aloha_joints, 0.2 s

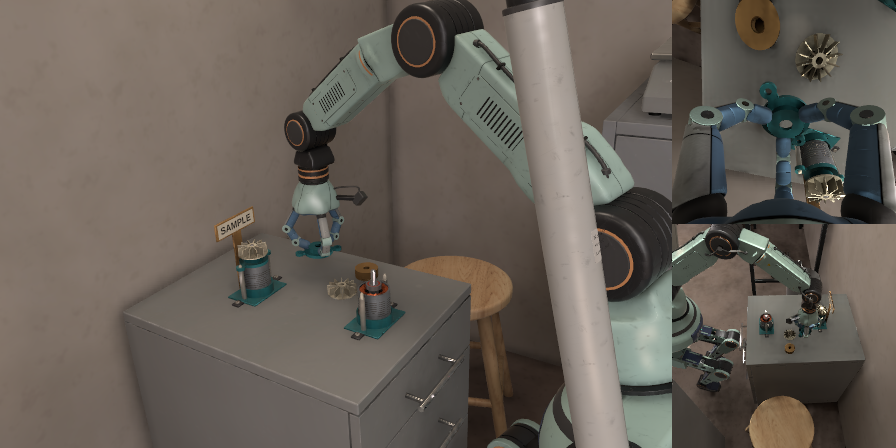R joints 1 31 82 1 52 -94, 579 -12 70, 1 0 -100, -4 100 0, 34, tips 0 -23 132, 23 13 132, -22 12 132. Torso joints 21. Base. Camera -290 747 624, 67 -63 -40, -70 -71 -6
[0.022, 0.539, 1.435, 0.010, 0.912, -1.635, 0.24, 0.000, -0.023, 0.132, 0.023, 0.013, 0.132, -0.022, 0.012, 0.132, 0.021, 0.000, 0.000, 0.000]

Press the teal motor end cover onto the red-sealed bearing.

[0.005, 0.423, 1.607, 0.005, 0.867, -1.783, 0.14, 0.000, -0.012, 0.125, 0.006, 0.002, 0.122, -0.006, 0.004, 0.122, 0.021, 0.000, 0.000, 0.000]
